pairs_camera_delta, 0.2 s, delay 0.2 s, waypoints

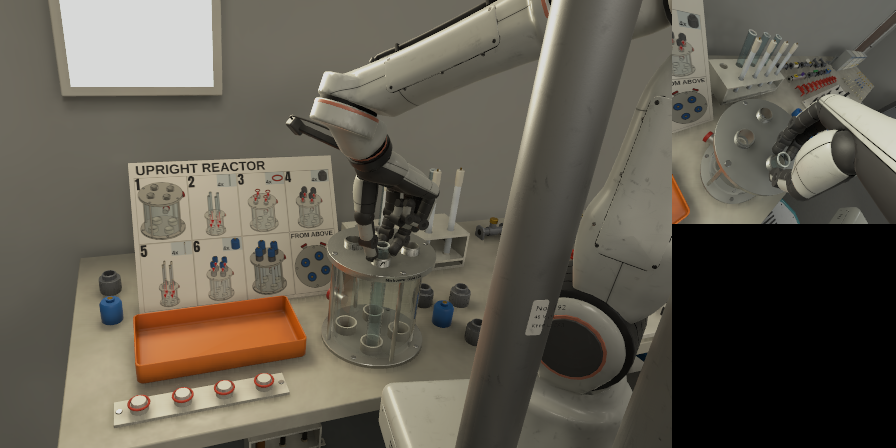R 74 36 926, -7 90 42, 68 -27 68, 21, tips 21 46 176, 33 88 179, 8 89 178, -15 61 80, -31 59 73. Base. Camera 642, 7 -90 -42

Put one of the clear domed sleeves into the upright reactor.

position x=+0 y=+0 z=+0 rotation rx=+0.0 ry=-0.1 rz=+0.1 grip=+8 thumb thumb_x=+0 thumb_y=-3 thumb_z=+0 index index_x=+0 index_y=+4 index_z=-1 middle middle_x=+1 middle_y=+4 middle_z=+0 ring ring_x=+1 ring_y=-3 ring_z=+7 little little_x=+1 little_y=-3 little_z=+6 | base forward=+0 left=+0 turn_left=+0.0
